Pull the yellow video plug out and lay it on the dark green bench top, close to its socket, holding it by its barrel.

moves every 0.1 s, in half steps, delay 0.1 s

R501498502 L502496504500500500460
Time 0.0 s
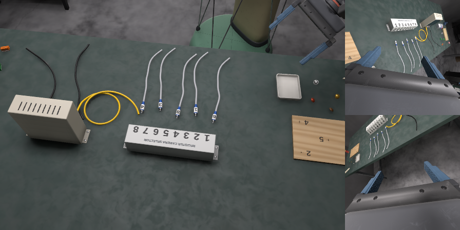C559 R443678545504561421406529518110e434735675 L564663397430565470434459563110e685702471

L496504502501498502500
L489516500502494505500
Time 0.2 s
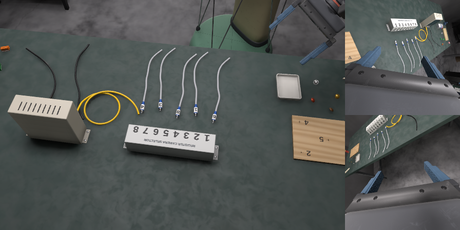C559 R443678544504561421406529518110e434735674 L564663397430565470434458562109e685702472

L474536496506490513500
L457558491509484520500
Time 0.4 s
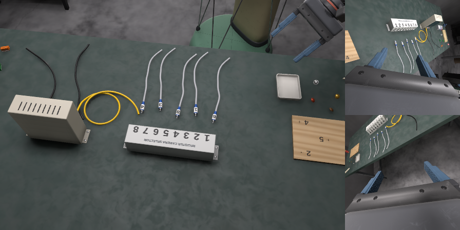C559 R443678544504561421406529518110e434735674 L563665397430564469433456560070e685703472

L439570490512480521500
L429570492513482518500
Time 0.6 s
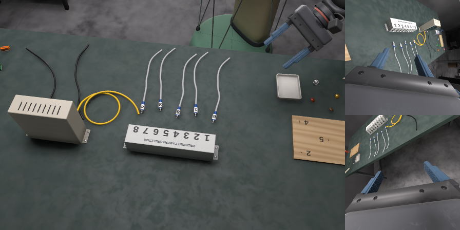C559 R443678545504561421406529518110e434735674 L559671396427561467434450556070e684707474

L421560494511484515500e477510484
L414556494509486511500
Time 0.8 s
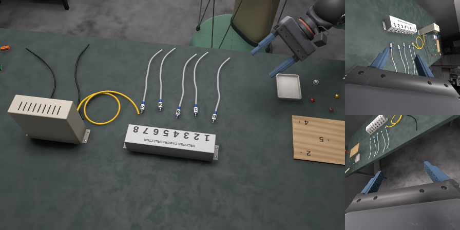C559 R443678544504561421406529518110e434735674 L549680394425557465434442547070e682711475

L408544495508488508500
L400538496508492503500
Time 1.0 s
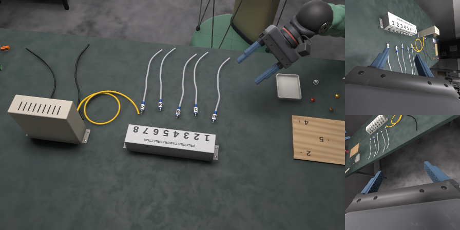C559 R443678544504561421406529518110e434735674 L540686393425555463434438542070e679711472

L401530498509494500500e455460428
L400524501507494497500e452446421
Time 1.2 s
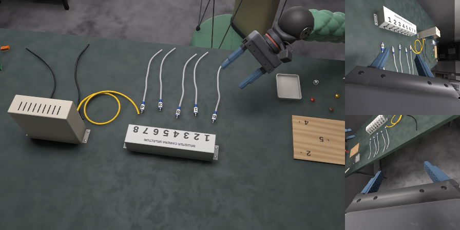C559 R443678544504561421406529518110e434735674 L530690392426556463433437538070e675710467

L402516502507496495500e447434416
L405510503508498492500
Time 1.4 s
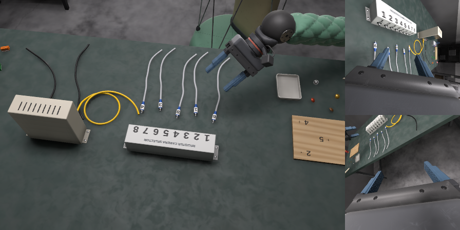C559 R443678544504561421406529518110e433735674 L522693392427557463432436535070e671705459

L409506503508498492500
L416502502505498491500e443406420
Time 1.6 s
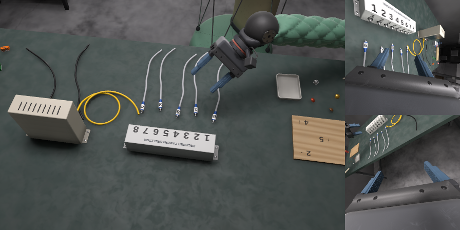C559 R443678544504561421406529518110e433735674 L509695392429561464429437533070e665697451

L429500503503500492500e449402431
L448498501503500492500e452426447
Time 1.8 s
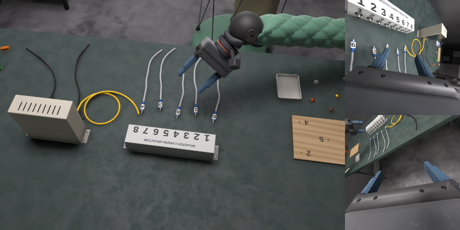C559 R443678544504561421406529518110e433735674 L502695392431563465428438531070e659689443

L460498503503500492500e447474464
L461496502501500493500e436532480
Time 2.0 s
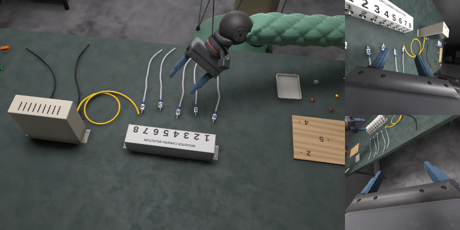C559 R443678544504561421406529518110e434735674 L495696392433566466426441530070e655680437

L453496503503500492500e415578490
L444498503502500490500e395600494
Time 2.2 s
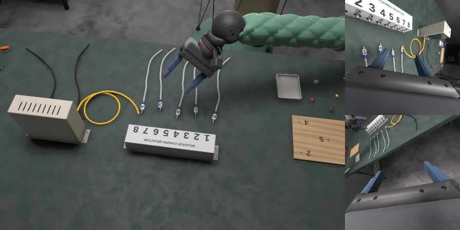C559 R444678544504561421406529518110e433735674 L491696392435568466424442530070e650681435

L438496503502500490500e385592496
L430496505501500488500e376570492
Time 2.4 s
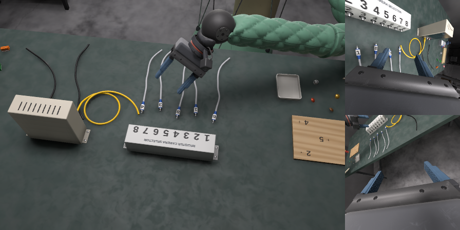C559 R443678544504561421406529518110e434735674 L485696392438571467422445529070e641690434

L427494504502500486500
L419494505502498484500
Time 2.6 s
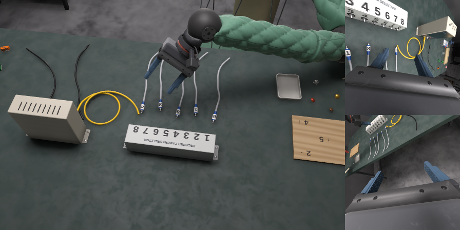C559 R443678544504561421406529518110e434735674 L477696392441574468419448529070e629698434

L408494506501498482500
L399494505499498478500
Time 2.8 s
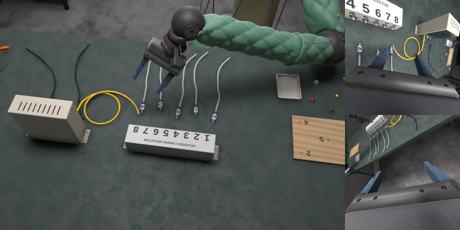C559 R443678545504561421406529518110e434735674 L468696392446578468416453528070e617700432

L399492503497496477500
R502496504 L400494503495494478500
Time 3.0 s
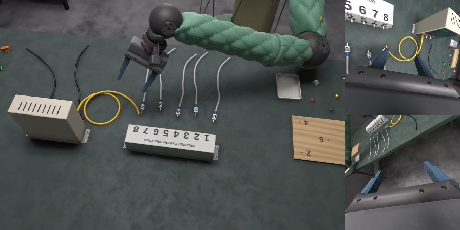C559 R443678544504561421406529518110e433735674 L458696392453582468412460527070e601701430

L399496503493494479500
L400500503490492478500
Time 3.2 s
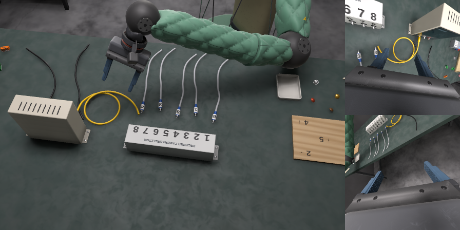C559 R443678544504561421406529518110e433735674 L447696392460585466409468526070e586700430

L400504501488492477500
L403514499486490478500
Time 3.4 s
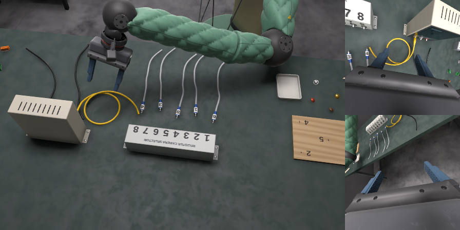C559 R443678545504561421406529518110e433734674 L436696392468587462406476525070e572698431

L409526497482488479500e389450512
L425540494478488481500e414436503
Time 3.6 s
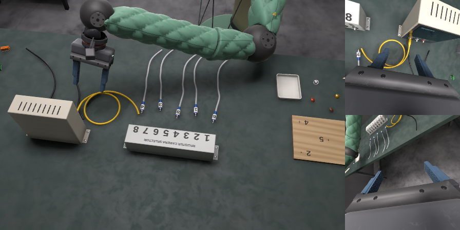C559 R443678545504561421406529518110e433734674 L426698392477587457404485522070e559695433

L447548489477488484500e435436501
L470546491484492488500e453456503
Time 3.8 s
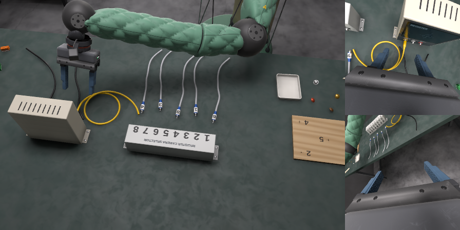C559 R443678545504561421406529518110e433735674 L418703391485585449402494519070e550688433

L489532494488494492500e469478505
L501518497e481496506
